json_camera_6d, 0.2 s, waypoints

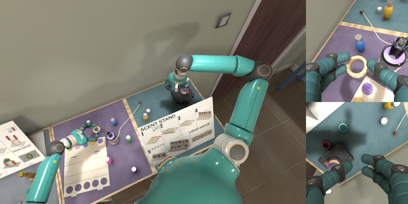R 113 -78 932, -8 37 93, -99 -16 -3, 14, tips 0 -16 145, 12 15 146, -12 15 146. L -320 153 937, 46 -23 86, 70 69 -19, 29, tips 0 24 145, 12 -19 146, -12 -23 147. Base. Camera 1022, -3 -49 -87
{"right": {"position": [0.113, -0.078, 0.932], "rotation": [-0.137, 0.916, -0.376, -0.987, -0.159, -0.027], "gripper": 0.014, "thumb": [0.000, -0.016, 0.145], "index": [0.012, 0.015, 0.146], "middle": [-0.012, 0.015, 0.146]}, "left": {"position": [-0.320, 0.153, 0.937], "rotation": [0.544, -0.689, -0.479, 0.702, 0.686, -0.191], "gripper": 0.029, "thumb": [0.000, 0.024, 0.145], "index": [0.012, -0.019, 0.146], "middle": [-0.012, -0.023, 0.147]}, "base": [0.000, 0.000, 0.000]}

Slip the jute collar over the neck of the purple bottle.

{"right": {"position": [0.113, -0.078, 0.932], "rotation": [-0.137, 0.916, -0.376, -0.987, -0.159, -0.026], "gripper": 0.014, "thumb": [0.000, -0.016, 0.145], "index": [0.012, 0.015, 0.146], "middle": [-0.012, 0.015, 0.146]}, "left": {"position": [-0.306, 0.168, 0.898], "rotation": [0.553, -0.676, -0.486, 0.683, 0.702, -0.199], "gripper": 0.025, "thumb": [0.000, 0.023, 0.145], "index": [0.012, -0.020, 0.146], "middle": [-0.012, -0.020, 0.146]}, "base": [0.000, 0.000, 0.000]}
